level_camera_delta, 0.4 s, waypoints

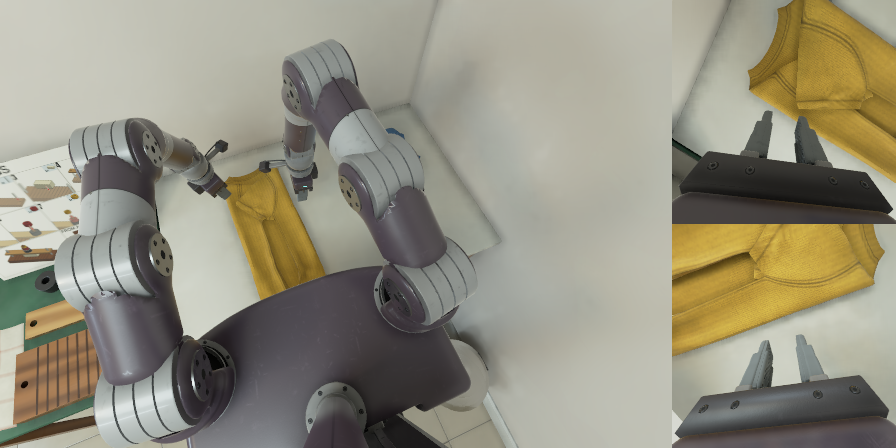R -105 777 474, -9 100 4, -28 -6 96, 34. L -338 777 478, 4 98 20, 71 12 -69, 33. Base. Camera 872, 0 90 43, 100 0 0

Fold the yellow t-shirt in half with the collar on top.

R454513569501555511500 L488514527504458491500 B500500500
